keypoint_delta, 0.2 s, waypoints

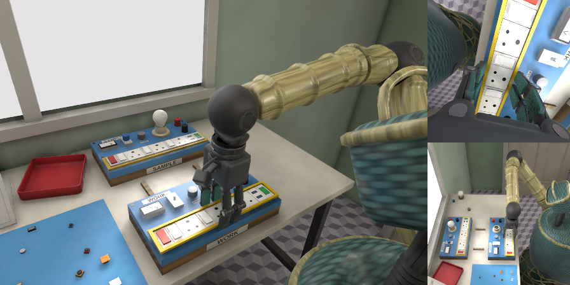R 37 439 462, -3 100 4, -57 -5 82, 57. Camera 509, 3 52 85, 100 -5 0

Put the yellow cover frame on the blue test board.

R497508505502496498512503483
